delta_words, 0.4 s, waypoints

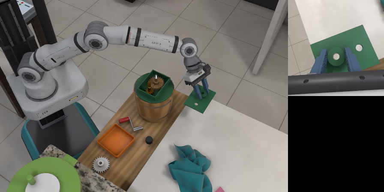R 235 1133 863, 33 86 -40, -76 -1 -65, 36. Camera 1306, -2 80 60, 100 2 0

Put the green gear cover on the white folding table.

R right 19 down 76 near 4 tipaway 0 close 36
